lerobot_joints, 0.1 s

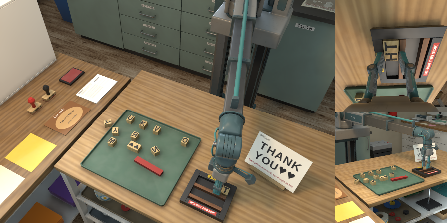R joints -15 86 229 220 0 -86 -75, 927 235 38, 0 0 -100, 100 0 0, 34. Torso joints 696. Camera 1484 328 997, -60 -32 -73, -47 88 0
{"j1.pos": -15.0, "j2.pos": 86.2, "j3.pos": 228.7, "j4.pos": 220.3, "j5.pos": -0.1, "j6.pos": -85.9, "j7.pos": -75.1, "grip.pos": 36, "t1.pos": 695.9}

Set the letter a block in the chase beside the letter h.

{"j1.pos": -14.5, "j2.pos": 87.1, "j3.pos": 226.4, "j4.pos": 218.1, "j5.pos": -0.1, "j6.pos": -86.9, "j7.pos": -75.6, "grip.pos": 36, "t1.pos": 696.0}
